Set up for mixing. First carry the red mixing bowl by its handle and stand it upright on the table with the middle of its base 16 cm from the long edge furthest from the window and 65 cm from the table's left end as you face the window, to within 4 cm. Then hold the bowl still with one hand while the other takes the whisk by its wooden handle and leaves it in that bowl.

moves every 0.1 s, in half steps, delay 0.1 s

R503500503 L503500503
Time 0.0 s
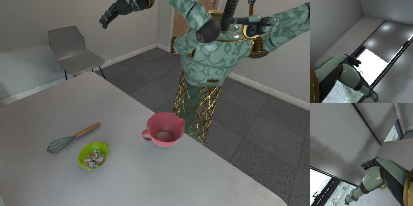C543 R477524357495516401408538511080t513490603i518589604m503590605e542536372 L556524349410485460458517589081t513510603i518411604m503411605e636522387

R503506503 L503506503
R503518503e501522499 L503518503e500520497
R503534503e501540499 L503534503e500538497
R503544503e501548499 L503544503e500546497
R501544501e501546499 L503546503e499546496
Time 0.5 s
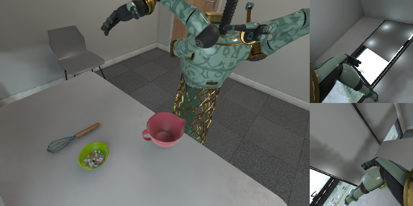C543 R477530357495516401408538511080t513490603i518589604m503590605e542540372 L556529349410486460458517589081t513510603i518411604m503411605e636526386

R503538503e500544500 L503540503e500544497
R503522503e500532500 L501524504e501532501
hold
R501500504
hold
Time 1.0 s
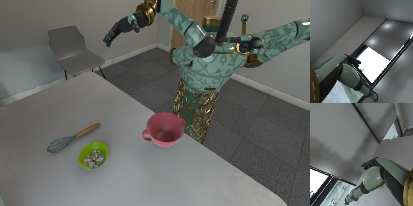C543 R477537357495516401408538511080t513490603i518589604m503590605e542548372 L556536350410486460458517589081t513510603i518411604m503411605e636535387

hold
hold
hold
R501502499
R495504491500498503500 L503500503
R489508483501496504500e485518484
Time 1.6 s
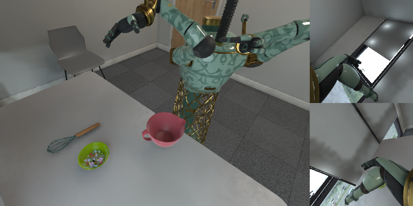C543 R477537356495516401408538511080t513490603i518589604m503590605e542548372 L556536350410486460458517589081t513510603i518411604m503411605e636535387

R482514475501496504500e477528478
R475520468501496507500e472534477 L501500501
R470524462500494508500e468540475
R467530459501492510500e462548475
R462538459501490510500e455556476
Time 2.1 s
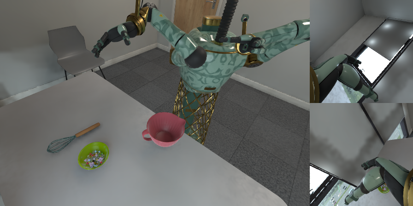C543 R470542347499517401406532506080t513490603i518589604m503590605e535555367 L556536349410486460458517589081t513510603i518411604m503411605e636535387

R457546461500490511500e450566479
R454552466498490513500e447572484
R451556475498490516500e441580493
R451556486497488517500e435586501
R452554496497486517500e433586514
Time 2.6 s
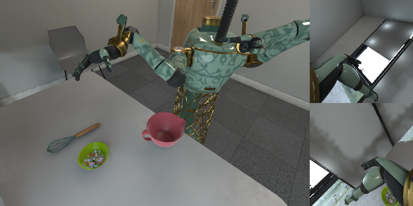C543 R457556337507518402402521497080t513490603i518589604m503590605e521573362 L556536349410486460458517589081t513510603i518411604m503411605e636535387

R454552510495486518500e436588525
R457546524492486521500e432584539
R461536537492486524500e433580552
R465526550492486524500e435572565
R469518560491488520500e437564576
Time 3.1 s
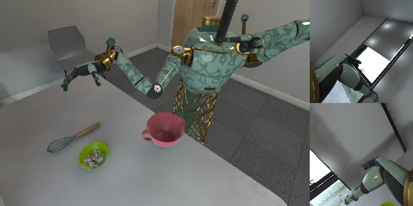C543 R445569342517515403401501483080t513490603i518589604m503590605e502595371 L556536349410486460458517589081t513510603i518411604m503411605e637535387

R470508564490492515500e445554582
R473500564490494510500e454542582
R476490562487498504500e461530581
R480480560487500501500e467520578
R484470556486498500500e470510576
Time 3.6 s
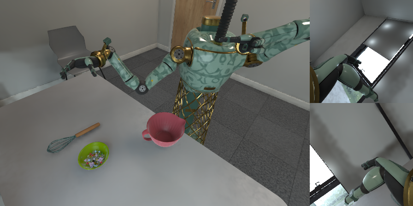C543 R436569359521507402403490479080t513490603i518589604m503590605e487608393 L556536350410486460458517589081t513510603i518411604m503411605e637535387

R494462547487496501500e473500570
R505462531493492501500e477492563
R517472512501488501500e481488556
R526494489511484500500e486488546
R535520470524480499500e489488538
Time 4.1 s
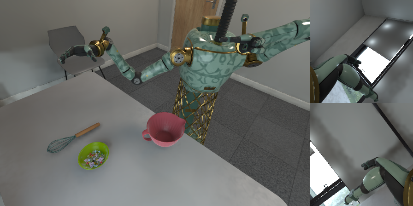C543 R437561367528503404405488472080t513490603i518589604m503590605e480608412 L556536350410485460458517589081t513510603i518411604m503411605e637535387

R541544459535476500500e492488532
R544566456542476498500e494490525
R542578463545478498500e495492521
R540580473545480498500e497492517
R534572484540482498500e497492514
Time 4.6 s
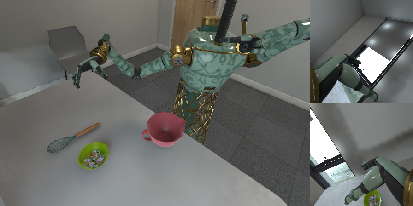C543 R448578357547535419413504451080t513490603i518589604m503590605e479606420 L556536349410486460458517589081t513510603i518411604m503411605e637535387

R529558492531486498500e498496510
R521542496521492499500e498498507
R513524499513496499500
hold
R503500503500498500500
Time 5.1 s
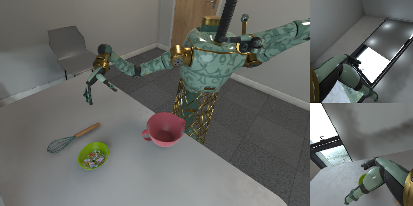C543 R453591355555550433418517446080t513490603i518589604m503590605e478605423 L556536349410486460458517589081t513510603i518411604m503411605e637535387

hold
hold
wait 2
R504498504
hold
hold
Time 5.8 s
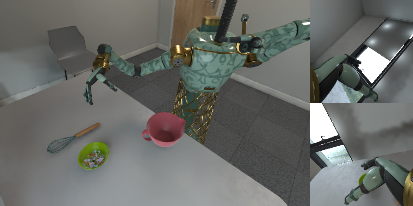C543 R454590355555550433418517445080t513490603i518589604m503590605e478605423 L556536349410486460458517589081t513510603i518411604m503411605e637535387

R503498503
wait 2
R517522503t500508501i500492501m500492500
R534546504t500512501i500488501m500488500
R544562503t500512501i500487501m500488500
R548570504t500512500i500489500m500488500
R549572503500500500500t500512500i500489500m500488500
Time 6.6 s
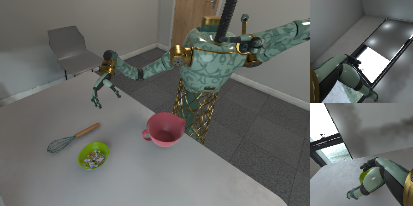C543 R459599355555550433418517445065t513500605i518578606m503579605e483613425 L556536349410486460458517589081t513510603i518411604m503411605e637535387

R549572503t500512500i500490500m500488500
R549572503t500512500i500489500m500488500e554542526
R548570504t500511500i500488500m500488500
R540560504t500510500i500489500m500489500
R531546504t500505500m500495500
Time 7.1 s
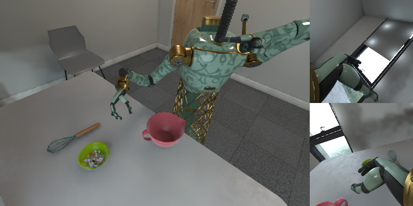C543 R472619356555550433418517445032t513517605i518561606m503561605e499626431 L556536349410486460458517589081t513510603i518411604m503411605e637535387

R518524502t500504500m500496500
R507506502t500502499i500497499
Rt501509498i500494498m500496499
Rt500502500i500500499m500499500
Ri500502501
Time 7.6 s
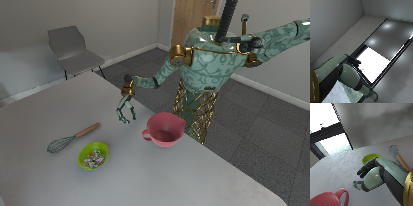C543 R476625356555550433418517445016t513524604i518552605m504554605e504629433 L556536349410486460458517589081t513510603i518411604m503411605e637535387

Ri500503501m500501500
R511510497
R526526489
R537538481499502501500
R545546474
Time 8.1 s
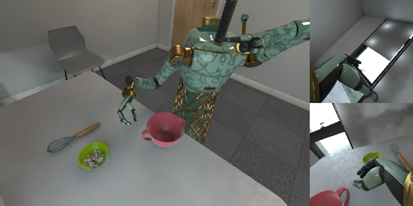C543 R479628355555550433418517445016t513525605i518554605m504554605e507630433 L556536350410486460458517589081t513510603i518411604m503411605e637535387

R543544473
R536534474
R528522477
R520516481
R513510488
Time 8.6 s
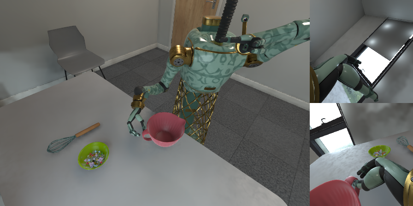C543 R489638347554550432417516446016t513525605i518554605m504554605e516634430 L556536349410486460458517589081t513510603i518411604m503411605e637535387

hold
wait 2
R501500501
Rt500505500i500496500m500496500
R501500501500504500500t500506500i500495500m500495500
R501498504500506500500i500495500
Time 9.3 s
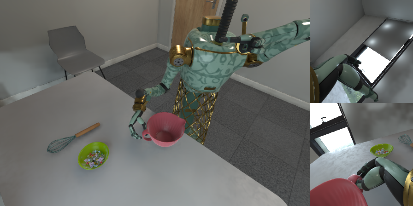C543 R490640345554550433418516446015t513526605i518553605m504553605e518635428 L556536349410486460458517589081t513510603i518411604m503411605e637535387

R503498503500510500500t500505500i500495500m500495500
R503500503500514500500t500505500i500495500m500495500
R503498503500518500500t500505500i500494500m500495500
R503498503500520500500t500501500i500498500m500495500
R504500502500518500500t501512496i499493497m500497498
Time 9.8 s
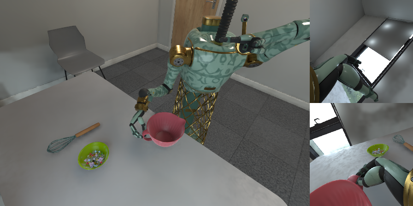C543 R490640345546550427412517456002t513532605i518546606m503546606e523636428 L556536349410485460458517589081t513510603i518411604m503411605e637535387

R504500502500516500500t503523489i499486493m500493496
R503498503500510500500t505532483i498481490m501491494
Rt504529483i498482490m501490494
Rt504527486i496483491
Rt503521491i498486494m500491496
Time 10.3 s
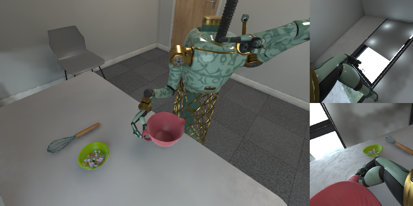C543 R490640345538550422407517466000t513534604i519544605m504546605e529637426 L556536349410486460458517589081t513510603i518411604m503411605e636535387

R500496503 L501502504t500496501i500504501m500504500
R491482505502500496500i499486494 L496516507496506496500t500488501i500512501m500512500
R480464508503502489500t505525488i502484492m500491495 L487534507493510490500t500489501i500513501m500512500
R466454516503508489500t506527486i502484492 L479550509493514484500t500488500i500511500m500512500
R451454527503518492500t507530484i501483491m501489494 L471562513492520480500t500489500i500510500m500512500
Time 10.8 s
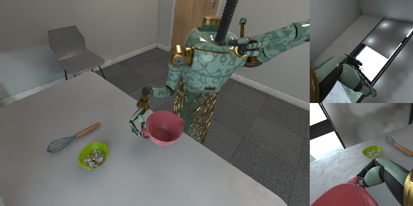C543 R488636346539550423408521467000t510533605i515543605m503546605e525637425 L554540350408488463462521590067t513501605i518422606m503420605e636536385

R451468535502526496500t508531483 L470568515491522479500t500488500i500511500m500512500
R456486541500530497500 L470570515488522478500t500487500i500511500m500512500
R462496544499532499500m499487493 L470570515488522478500t500489500i500510500m500510500
R461500543500534500500 L470568515489522477500t500493499i500504499m500503499
R461500543501534501500 L469568513489522477500t500500499i500504500m500503500
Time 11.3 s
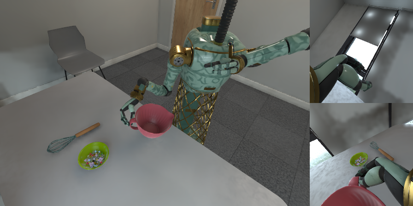C543 R474629355522549416404525489000t510534604i518542605m504547606e521636424 L545559354402504483485535592035t513484605i518437606m504437605e631542378

R458504543500534500500 L467570515489520477500t500498499i500504499
R459522538500530503500e518500508 L467570515491520479500t501487497i500511498m500506499
R462538533501524507500 L467568515491522479500t500498500i500502500m500501500
R475540521503514509500 L469568513489522477500t501489498i500506499m500504499
R488532511503504509500 L469566513488520478500t499505502i500494501m500499501
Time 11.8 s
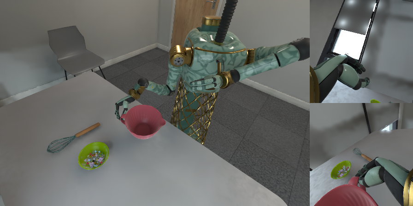C543 R462634365496550413404522517000t510534604i518542605m501546605e527636426 L535578358403524501512545589018t513475603i518446604m504442605e624549372

R496524504501500507500t509530484 L473558512491518481500
R497518503500500506500 L479548509493516484500
R500510503 L490528507m500499500
Rt507525488i498487494m503492496 L498508504
Rt506523489i498488494m503493496
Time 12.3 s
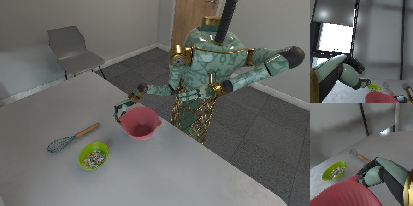C543 R459640366492550414403517519000t512534605i518544605m501545605e530636427 L528593360409539513532548582026t512480605i518441605m504441605e617554369

L503498503499500499500
Ri497487494m501492496
L501498501500500500500
Rt506523489
Rt504518493i500489496m501493497
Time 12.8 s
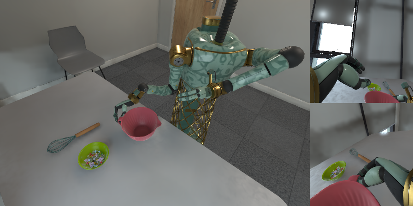C543 R460640366492550414403517519000t513534604i516545605m503545605e530636427 L528593360409539513532548582027t512480605i518441605m503441605e617554369

Rt501506498i500496499m500498499 L503500503
R501498501500498500500t500499500i499501500m500501500
R501498501500492500500t500498500i499502500m500502500
R501500501500486500500t500497500i499504500m500503500
R501500501500482500500t500497499i499504499m500504499
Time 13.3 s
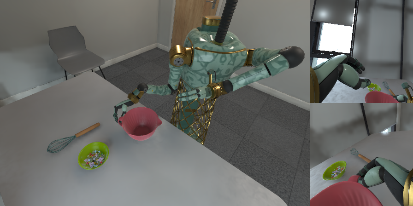C543 R460640366494550414403517517002t512532605i516546606m503547606e529636428 L528593360409539513532548582027t512480605i518441605m503441605e617554369

R501500501500480500500t501494500i501506500m500505500
R501498501500480500500i502505500
R501496504500482500500
R499488520500488500500t500499500
R495478538
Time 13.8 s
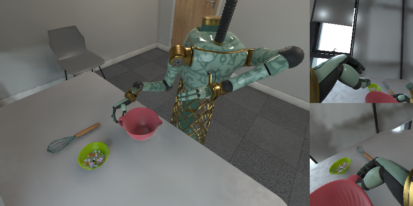C543 R460640366509550414401517499014t513526605i517553605m503552605e522634435 L528593360409539513532548582027t512480605i518441605m503441605e617554369

R486470546i501500500
R479470542
R485482525
R494494508
hold
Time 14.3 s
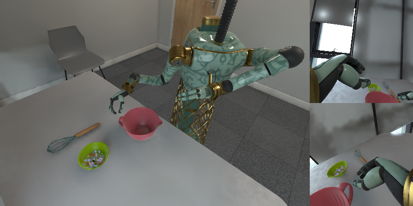C543 R456634376511550414402517497014t513526605i518553605m503553605e518630442 L528593361409539513532548582027t512480605i518441605m503441605e617554369

hold
hold
hold
R496500504504506502500t500492500i500508500m500508500 L494514505497504494500
R490502504511514500500 L484532509496510490500
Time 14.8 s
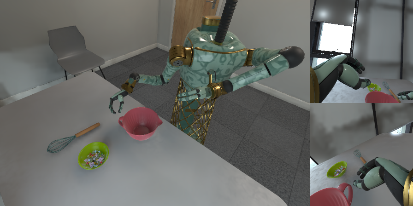C543 R456633375511550414401517497014t513526605i518553605m503553605e517630442 L528593360409539513532548582027t512480605i518441605m503441605e617554369

R484504504516520499500t500493500 L477550514492516486500
R482504504520524498500 L473560515491518481500
R480502502520528498500 L471564516489520480500
R479502504520528498500 L470566518488520478500
R479504504521528499500 L470566518488520478500e469542496
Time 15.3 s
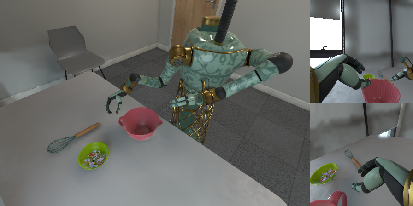C543 R451635376496563422403517519030t513518605i518561605m503560605e514632437 L522607364418553522550548572027t512480605i518441605m503441605e609560368

R479504504521528499500 L471564519491520479500e479554492
R479502504521528499500 L477554516492518483500e483552494
R479502504521526499500 L481542512493514487500e489542497
R479504504521526499500 L490524507495506491500e492524500
R479504504520528498500 L498508504497502497500e493510501
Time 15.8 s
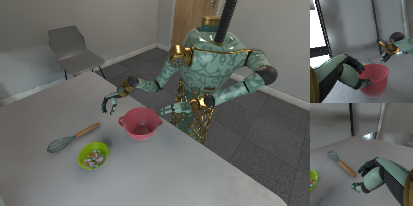C543 R444637377479577440412512546030t513518605i518561605m503560605e507631427 L514623368433568530569543558027t512480605i518441605m503441605e604572367

R479504504520528498500
R480502502521526499500
R483502502518524499500
R486502502514518500500
R491500503508510500500
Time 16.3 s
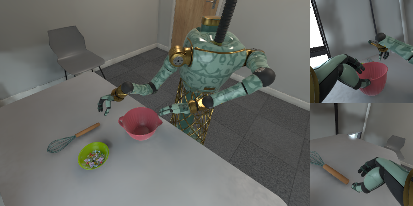C543 R437638378468587462427502568030t513518605i518561605m503560605e499628418 L514624368434569529570543557027t512480605i518441605m503441605e603573367

L504498504
hold
hold
hold
hold
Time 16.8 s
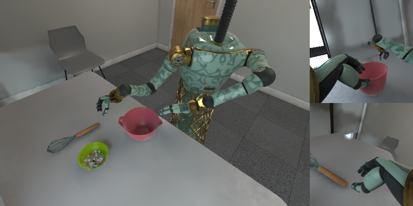C543 R436638379466588467430499571030t513518605i518561605m503560605e498627416 L514624368434569529570543557027t512480605i518441605m503441605e603573367

hold
L503498506
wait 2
L503500503
hold
L497510506
L484526512e486536502
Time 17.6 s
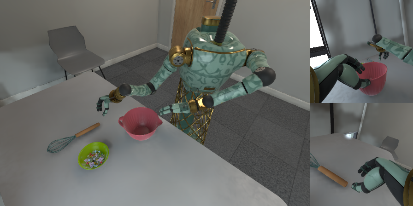C543 R436638379466588467430499571030t513518605i518561605m503560605e498627416 L514624368434569530570543557027t512480605i518441605m503441605e603572367

Re500498497 L471538516e480560505
L466546519e473570512
L468542519e478566515
L476530515e484552515
L486518511e487532512
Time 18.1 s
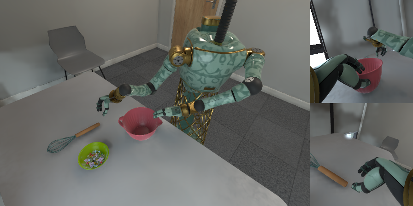C543 R436639379466588467430499571030t513518605i518561605m503560605e498627416 L506634372434569530570543557027t512480605i518441605m503441605e598586369

L496506507500500500500
hold
hold
hold
R485512487e499496479 Lt500494500i500504500m500504500
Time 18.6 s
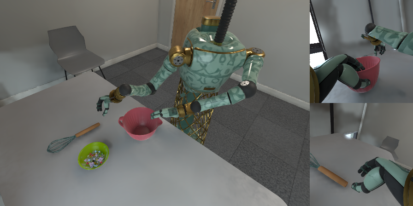C543 R436638379466588467430499571030t513518605i518561605m503560605e498627416 L504637373434569530570542557027t512480605i518441605m503441605e597590370

R467526471e501494455 Lm500505500
R457536461499500499500e500490439 Lt500494500i500504500m500505500
R455540455e499482435 Lt500494500i500504500m500505500
R461542462e502482441 Lt500495500i500504500m500505500
R474544475e504484452 Lt500495500i500504500m500505500
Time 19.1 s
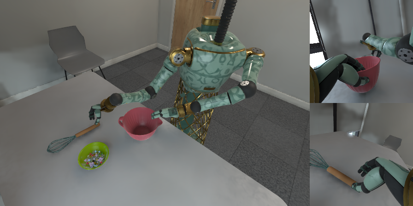C543 R426647369467589467430500571030t513518605i518561605m503560605e498625404 L504637373434569530570542557013t512473605i518446605m504447605e597590370

R486536485e502488468 Lt500495500i500505500m500505500
R493524493e501490480 Lt500495500i500505500m500505500
R499512499 Lt500494500i500505500m500505500
Li500505500m500506500
Lt500499499i500505500m500501499
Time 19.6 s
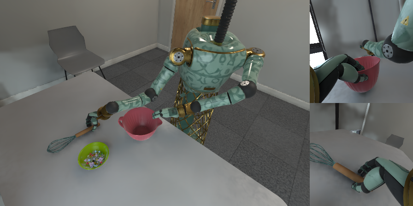C543 R422654366467588467430500571030t513518605i518561605m503560605e499623397 L504637373434569530571542557001t512467605i518452606m503454606e597590370

Lt501494498i500503499m500502499
Rt500505500i500495500m500495500 Lt501487495i499505497m500503497
R503500503t500506500 Lt502480492i499509495m500506497
Rt500506500i500495500m500494500 Lt502477490i499512494m501507496
Rt500505500i500494500m500494500 Lt502479491
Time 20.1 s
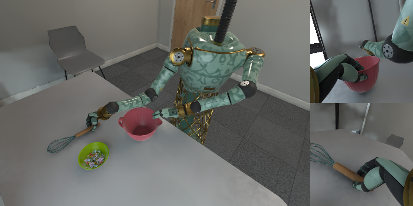C543 R422655366467588467430500571022t513522605i518557605m503556606e499623397 L504637373434569530571542557000t513464605i517453605m503455605e597590370

Rt500504500i500494500m500494500 Li499513495
Rt500505500i500494500m500494500 Lm500508496
Rt500504499i500497499m501498499
Rt501512496i499494497m501497497
Rt502520493i499490496m501494497
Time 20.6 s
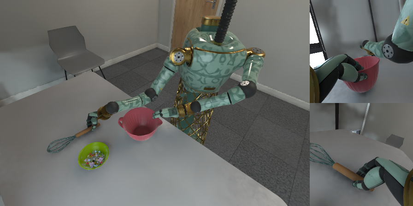C543 R422655366467588467430500571015t513524605i518552606m503552606e499623397 L504637373434569530571542557000t513464605i516453605m504455605e597590370

Rt502522492i499488496m500493497
Rm500492497
Rt502520493i499487496
Ri499487495
hold
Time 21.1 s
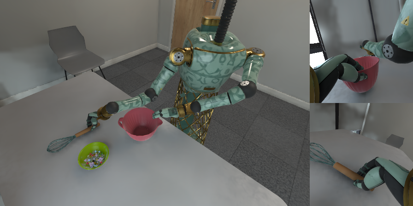C543 R422655366467588467430500571013t513526604i517552605m503552605e499623397 L504637373434569530571542557000t513464605i516453605m504455605e597590370

hold
R504472502e505492476
R506444503501500499500e507486469
R511418506502498493500e492480474
R518402510503496486500
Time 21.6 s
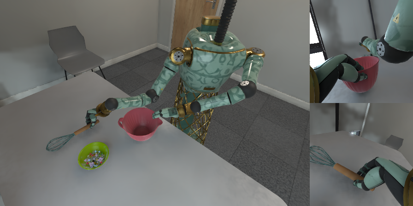C543 R423647366468589467430501571013t513526605i517552605m503552605e500622394 L504637373434569530571542557000t513464605i516453605m504455605e597590370

R524396513503494480500
R529396514503492480500e477448461
R539400518505490476500e487440449
R549406523506490472500e492432447
R560416529507490469500e496430452
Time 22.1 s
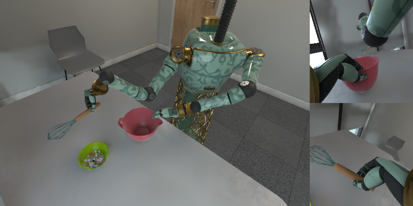C543 R431620369488594469426513566013t513526605i517552605m503552605e496611385 L504637373434569530571542557000t513464605i516453605m504455605e597590370

R567428533507490466500e507428452
R573438536508488465500e518416447
R577446535508488465500e533410447
R578450536508488465500e535412459 Lt501481491i500514494m500507497
R577454535508488465500e531416471
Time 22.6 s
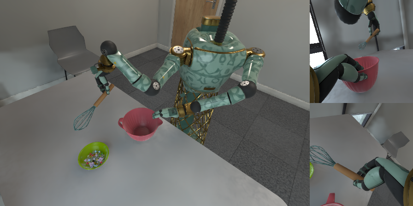C543 R451602378521594475427532560013t513526605i517552605m503552605e500591371 L504637373434569530570542557000t513464605i516453605m504455605e597590370

R563466529505490470500e532422481
R549476525506492478500e547402486
R543478522506492480500e555398494
R549478520506492480500t501520492e545410507
R562478524506490475500e543418517
